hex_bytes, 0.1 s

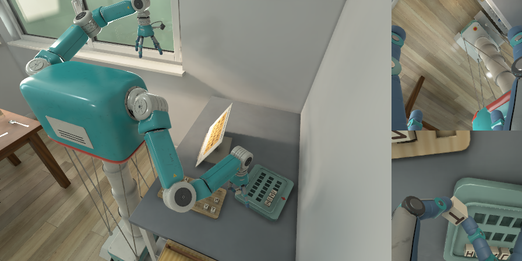R 190 812 540, 6 100 -3, 96 -5 28, 20, tips 0 -16 123, 93 0 111, 0 17 123, -93 0 112. L -245 367 1072, 0 100 0, 92 0 -38, 126, tips 0 73 123, 73 0 123, 0 -73 123, -73 0 123. Base. Camera 894, 0 65 76, 100 0 0

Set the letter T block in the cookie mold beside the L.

8018E58127F67F18DADF9800800800800800800800800800800800800800800800800800800000800800800800800800800800800800800800800800800
